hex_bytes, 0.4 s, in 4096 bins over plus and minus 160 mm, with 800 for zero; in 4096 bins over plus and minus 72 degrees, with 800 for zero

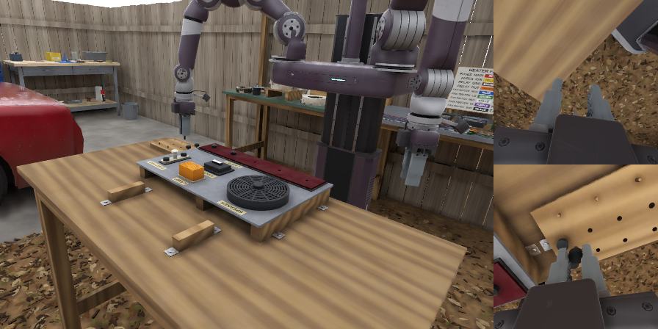R -229 325 1210, -1 100 0, -56 -1 83, 18. L 411 280 713, 0 100 0, 19 0 98, 35. Base. Camera 413, 2 35 94, 100 -5 0

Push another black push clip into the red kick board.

6DE39E6EE8037FF734FFF7F87FA804800800800A20800800800
